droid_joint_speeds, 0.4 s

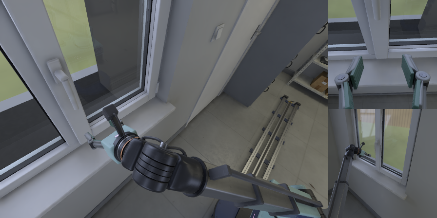R joints -42 121 225 201 -38 -73 38, 809 510 1207, 86 -1 -50, -1 -100 0, 62. Torso joints 378. Base. Camera 566 611 1622, 33 -55 -77, -73 -66 16

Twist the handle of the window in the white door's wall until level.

[0.00, -0.01, 0.005, 0.005, -0.07, 0.07, 0.02, 0.36, 0.000, 0.000, 0.000, 0.000]
